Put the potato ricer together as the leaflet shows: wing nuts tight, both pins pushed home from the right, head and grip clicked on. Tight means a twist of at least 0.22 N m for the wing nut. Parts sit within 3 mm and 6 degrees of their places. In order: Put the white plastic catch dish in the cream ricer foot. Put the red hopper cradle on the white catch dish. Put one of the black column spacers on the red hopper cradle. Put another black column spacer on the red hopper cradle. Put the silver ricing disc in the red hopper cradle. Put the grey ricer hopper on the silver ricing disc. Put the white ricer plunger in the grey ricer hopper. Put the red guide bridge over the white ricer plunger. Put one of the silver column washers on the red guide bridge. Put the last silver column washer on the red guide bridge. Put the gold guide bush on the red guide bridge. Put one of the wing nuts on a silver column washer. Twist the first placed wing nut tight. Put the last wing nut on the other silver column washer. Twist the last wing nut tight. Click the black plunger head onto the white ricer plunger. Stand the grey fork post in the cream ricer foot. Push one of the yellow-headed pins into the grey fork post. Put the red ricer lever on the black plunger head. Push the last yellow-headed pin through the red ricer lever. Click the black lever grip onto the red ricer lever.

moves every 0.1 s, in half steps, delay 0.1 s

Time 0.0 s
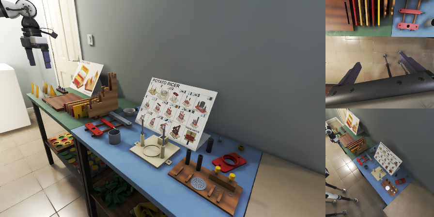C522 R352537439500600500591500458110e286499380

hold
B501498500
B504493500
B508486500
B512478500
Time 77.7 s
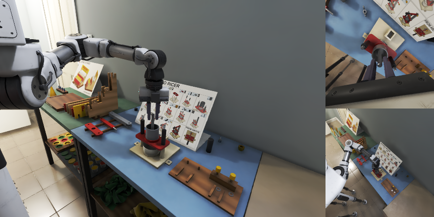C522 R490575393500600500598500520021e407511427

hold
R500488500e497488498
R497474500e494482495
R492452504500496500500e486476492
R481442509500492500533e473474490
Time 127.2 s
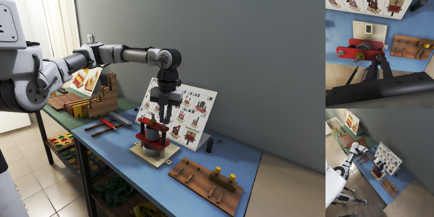C522 R502574383500600500595500469015e423518427

R500512500
R500510500
R500510500
R500510500
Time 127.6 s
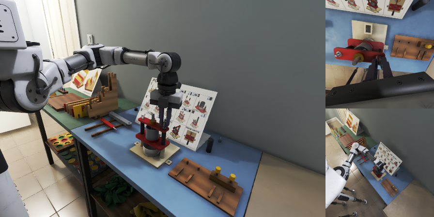C522 R502577384500600500595500469015e423519428

R500510500
hold
hold
R500504500502546501500e503500500
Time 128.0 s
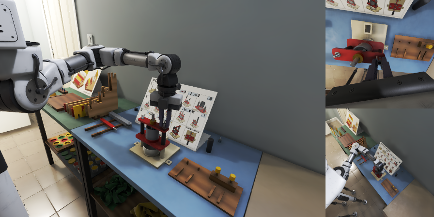C522 R502578383500600500595500469015e424520428

R500504500502594501500
R500504500500614500500
R500504500500616500500e500522503
R499504502502616501500
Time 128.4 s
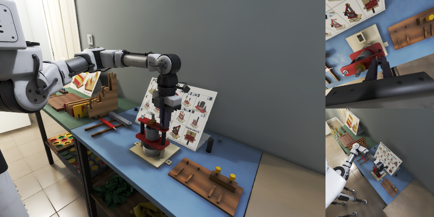C522 R502578383501600500550500413015e424523428

R499504502502608501500e502514501
R499504502499570502500
hold
hold
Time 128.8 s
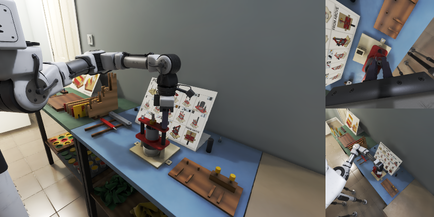C522 R502578383501600500501500400014e424525428

hold
R499504502502500501524
hold
hold
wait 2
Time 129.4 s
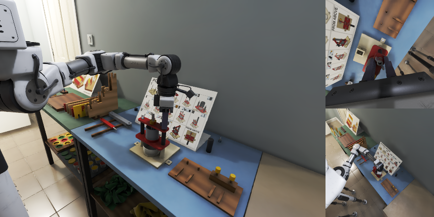C522 R502578384500600500501500400038e424525428

R500498500
R501492498
R501480498
R513478492500496500500
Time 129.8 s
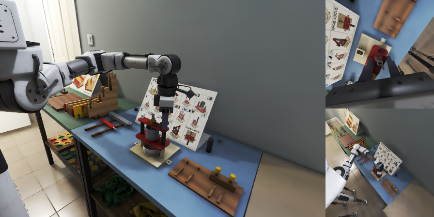C522 R502577383500600501501501400038e425524428

R536486481500490500500
R541498470500484500500e551486487
R527502463500482500500
R502500460500480497500
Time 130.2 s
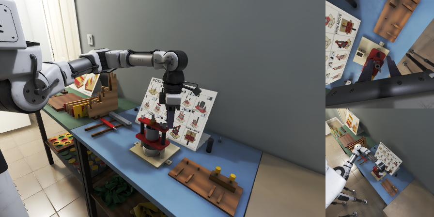C522 R508575380500600501507501400038e431523427

R475500462498480499500
R456500476500482500500
R447500494500482500500
R455500514500482500500
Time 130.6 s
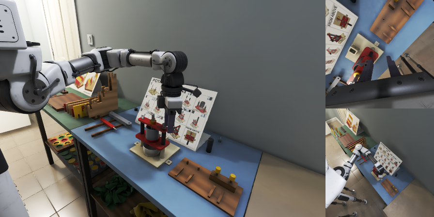C522 R503575373500600501523501403038e430521427

R474502536500480500500
R502502546499480502500
R526500546499480502500e497498500
R547500534500482500500e524492495
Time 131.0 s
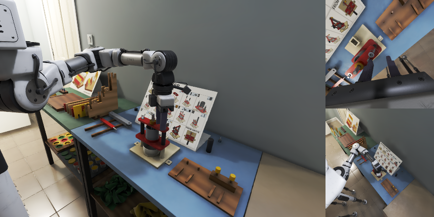C522 R499575378500600500534500406038e424522428

R559500518501482498500e544492490
R554500494501482498500e551492487
R537502473500482500500
R512502459500482500500
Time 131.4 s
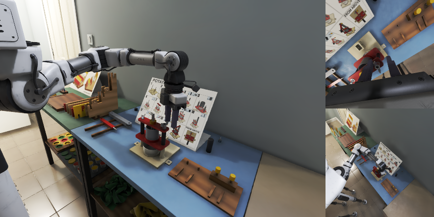C522 R509575382500600500547500412039e431521427

R486500455500482500500
R465500463501480498500
R452500480500480500500
R453500503500482500500
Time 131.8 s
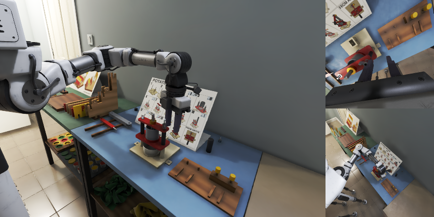C522 R508575374500600501559501419038e434520426

R466500527500482500500
R488500543499480502500e463496508
R511500553499480502500e480496503
R534500549500482500500e503498500
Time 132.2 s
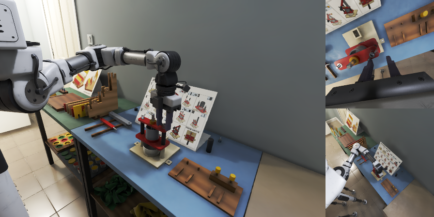C522 R501575378500600500569500428038e426519427

R549502535500482500500
R551502512500480500500
R542500483501482498500
R523500465501482498500
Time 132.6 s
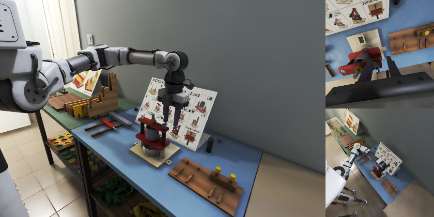C522 R509576385500600500579500438039e430519427

R501500451501482498500
R480500453500480500500e505488496
R462500463500482500500e486490502
R457500488500482500500e468492507
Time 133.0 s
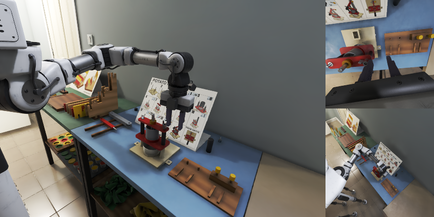C522 R510575376500600501587500451038e434517425

R461500516500482500500e456496510
R475500541499480502500e456500510
R495500555499480502500e465500507
R515500558500480500500
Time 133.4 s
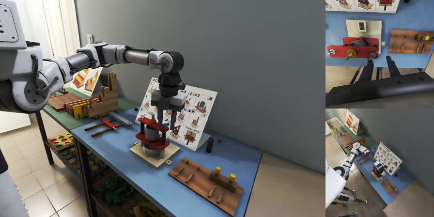C522 R503575380500600500593500464038e425517427

R534500549500482500500
R543502526500482500500
R544502497501482498500
R533500472501482498500
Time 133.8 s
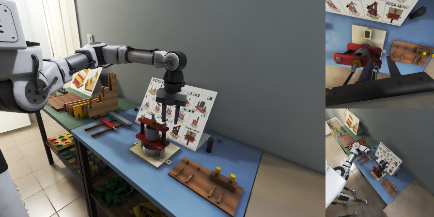C522 R510576388500600500597500477039e429518426

R517500453501482498500
R495500449500480500500
R476500455500480500500e500486497
R462500478500482500500
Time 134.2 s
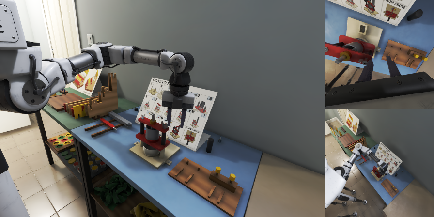C522 R512576379500600500600500491038e434516425

R456500506500482500500
R463500530500482500500
R477500552500480500500
R486508544499484502500
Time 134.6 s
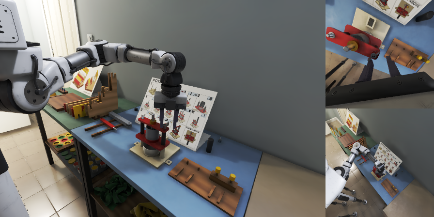C522 R505576380501600501600499502038e427515426

R489520512
R494522488
R498510489
R500502497
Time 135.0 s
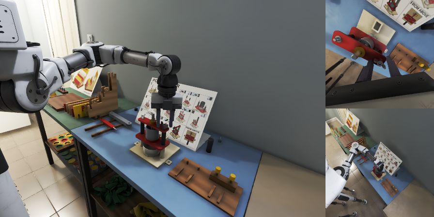C522 R502579384500600500600500509038e424517427

hold
R500500500500500500462
hold
hold
hold
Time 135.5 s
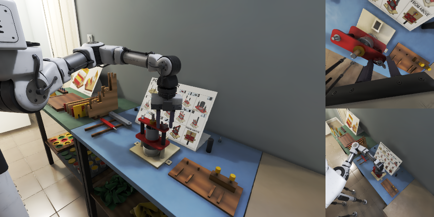C522 R502579383500600500600500509038e424517427

hold
hold
hold
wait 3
R500500500500546500500e500500500
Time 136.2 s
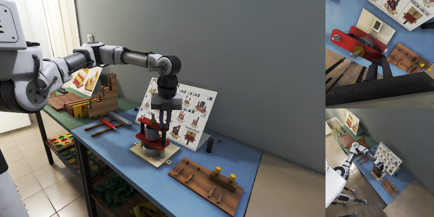C522 R502579383500600500600500509014e424517427

R500500500500592500500
R500500500500614500500
R500500500500614500500e503522502
R500500500500614500500
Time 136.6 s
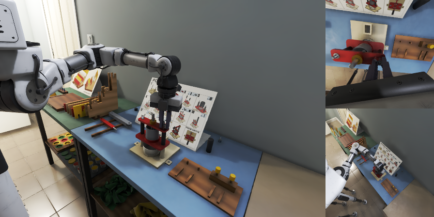C522 R502579383500600500591500458014e424520428

R500500500502608501500e504512501
R500500500502570501500
R500500500500530500500
hold
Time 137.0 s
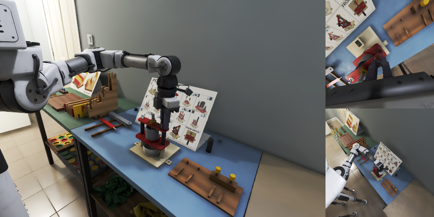C522 R502579383500600501544500410015e424522428

hold
R499500502500504500514
hold
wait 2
R500500500
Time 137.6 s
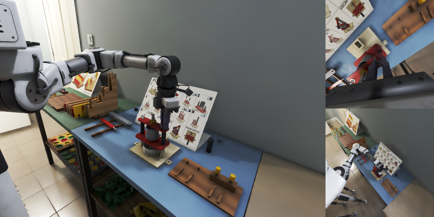C522 R502579383501600500541500409018e424523428

hold
hold
hold
R500488500
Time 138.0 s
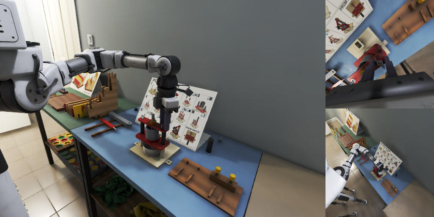C522 R502579383501600500540500408029e424523428

R502474501
R511458505
R526450509
R557470517e547478487
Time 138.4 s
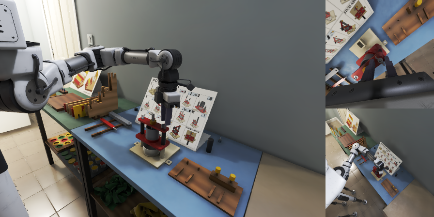C522 R505571384501600500540500408029e426520427

R585498526
R597518530
R598524531502498501500
R597528530506492499500
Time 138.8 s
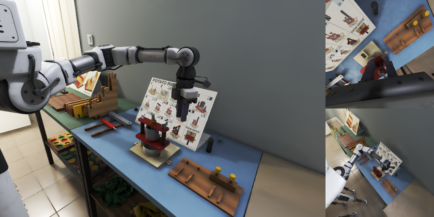C522 R524573390499600500540501408029e440520424

R597530533508482496500
R597532536513472492500e571500467
R597532536520462490500
R597530536522454486500
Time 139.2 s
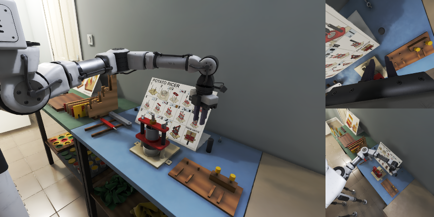C522 R544579398502600510557507418029e456521417

R597532536522450484500
R598534539521450481500
R595536539522448479500
R591540541523448475500e565522444
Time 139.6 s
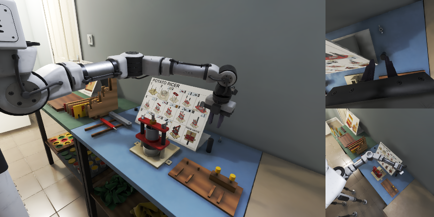C522 R564586405507596526583509445029e471525406

R581548541522450474500e557528445
R556562543515464479500e541538460
R531574539511478485500e524544478
R515576538e511546488
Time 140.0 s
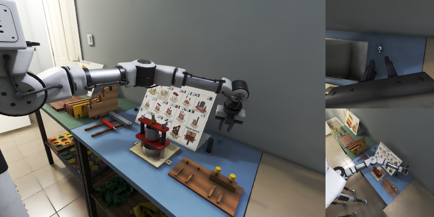C522 R576596413511592539595502469029e479530398

R510572534502496497500e509544487
R506556526e505532489
R505534514
R503516507
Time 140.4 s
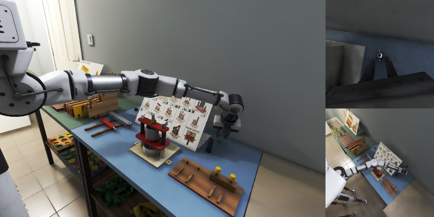C522 R578610419512591541596500472029e482539395

hold
hold
hold
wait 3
R500506503
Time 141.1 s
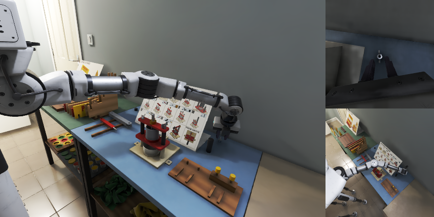C522 R578610420512591541596500471029e482540395

R501514506
R503524510
R503528512
R503526510
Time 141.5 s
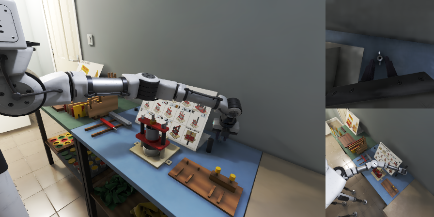C522 R578614421512591541596500472029e483542394

R501518508
R501510506
hold
hold
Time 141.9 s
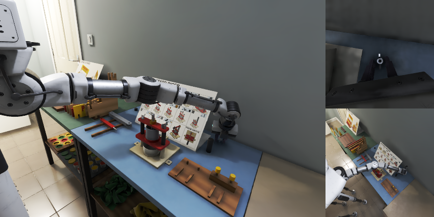C522 R578617422512591541596500471029e483544392

R500500500500500500472
hold
hold
hold
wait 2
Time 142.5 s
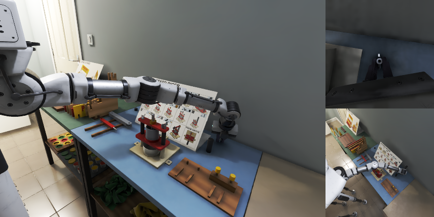C522 R578617423512591541596500471015e483544392

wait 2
R500486500
R500468500
R502440501
R500416500e492450514
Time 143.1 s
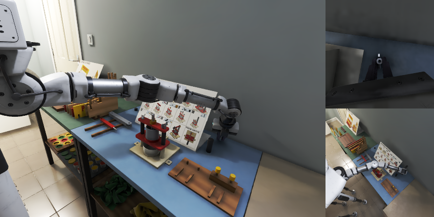C522 R578613422512591541596500471015e483543393

R500398500e493440513
R498390499e497440508
R498388499e495440504
R496390499
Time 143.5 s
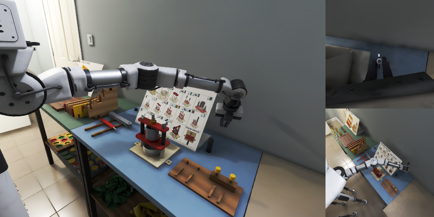C522 R578588423512591541596500471015e481529396

R491388499
R487390498
R480390498e484440506
R475392497
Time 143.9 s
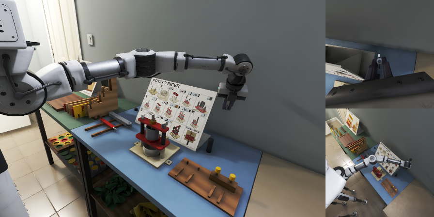C522 R576565422512591540596500472015e478517397

R471392496
R466394495
R459396495e469442509
R456398493e465442507
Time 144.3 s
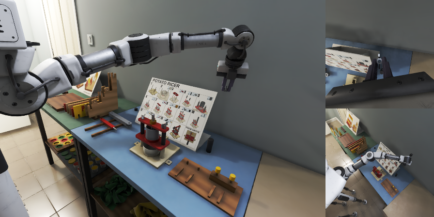C522 R568542421512591541596500471015e473505399

R451400492e463444508
R449404493e461450506
R443406493e455448507
R437410492499502502500
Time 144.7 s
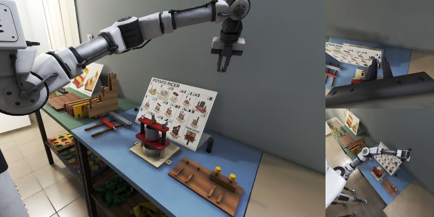C522 R559524420512591541596500472015e466496400

R434414489498512503500
R432422488497522508500
R432432488493530510500
R432442488492534511500e446472513
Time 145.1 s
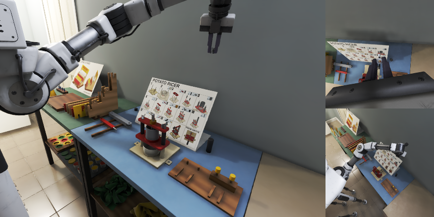C522 R543505417514592536591503458015e452486404

R434452489492536511500e442480515
R435458488493538510500e446484517
R435468488491538509500e446492520
R435474488493536507500
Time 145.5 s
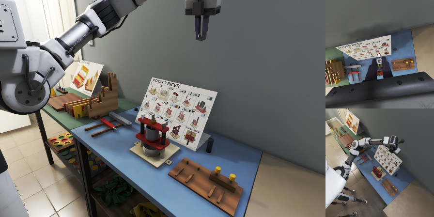C522 R529495414516595527576505435015e441482407

R435482488493536507500
R435488488494538505500
R437496489494538505500
R438502490494538505500
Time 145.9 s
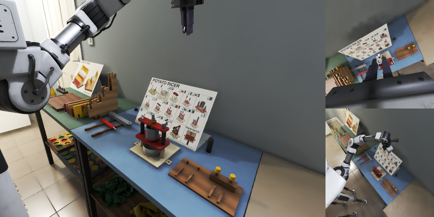C522 R516492412519596518555504417015e429484413

R439508488494538505500
R442514488493538503500e450528525
R444522489494536501500
R447528489494536501500e445530522
